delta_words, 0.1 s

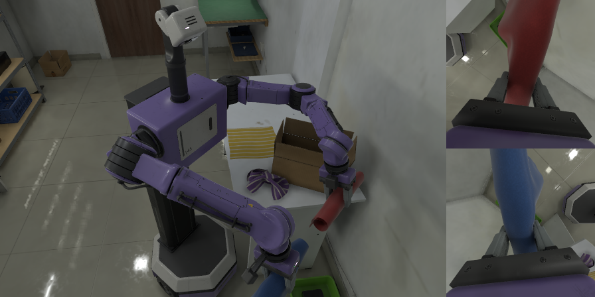R 135 744 317, 17 98 -12, -80 21 56, 50. L 364 763 583, 23 95 -20, 71 -31 -63, 50. Base. Camera 1102, -1 68 73, 100 1 0

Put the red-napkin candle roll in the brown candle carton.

R up 1 away 1 tipaway 0 close 10 L up 1 away 1 tipaway 0 close 10 B500500507
